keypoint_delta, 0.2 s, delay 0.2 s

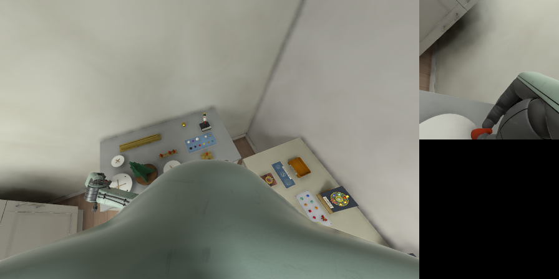R -629 872 198, 1 94 33, -95 -9 29, 0, tips 20 43 148, 22 69 150, 9 55 76, -13 52 67. Base. Camera 1728, 0 87 49, 100 0 0

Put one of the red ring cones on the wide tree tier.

R488499496496500500505501498t501508498i501491497m500500500r500500500 B500500500
